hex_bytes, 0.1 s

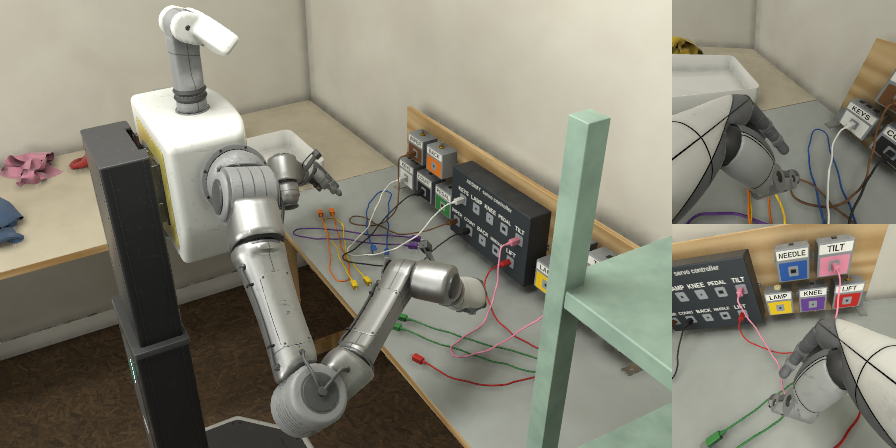R 210 973 1276, -23 76 60, 97 14 19, 12, tips 15 30 134, 16 71 135, 7 47 80, -11 43 72. L -43 994 1844, 69 71 13, 19 0 -98, 13, tips 15 -30 134, 16 -71 136, 7 -47 80, -11 -43 71. Base. Camera 1916, -2 52 86, 100 4 0

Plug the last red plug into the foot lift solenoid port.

77D7A87F98787F1740E0F800800800800800800800800800800800800800800800800800800E0C800800800800800800800800800800800800800800800
